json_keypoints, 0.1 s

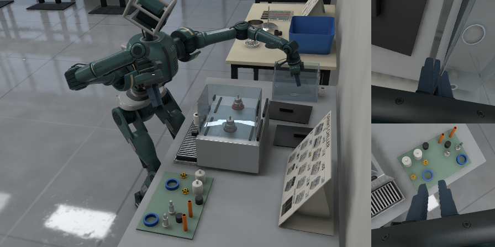R 482 -346 375, 49 -14 -86, 17 -95 25, 18. L 551 545 114, 22 14 -96, -53 85 0, 3. Base. Camera 1569 -1163 1158, -63 55 -55, 69 72 -7
{"right": {"points": [423.7, -329.1, 479.0, 478.8, -327.5, 370.7, 485.3, -363.6, 380.1]}, "left": {"points": [524.7, 528.6, 230.3, 545.4, 555.1, 114.5, 557.6, 535.7, 114.5]}, "base": [0.0, 0.0, 0.000]}

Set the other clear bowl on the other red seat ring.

{"left": {"points": [522.8, 524.4, 256.3, 545.3, 548.6, 140.5, 555.2, 531.3, 140.5]}}
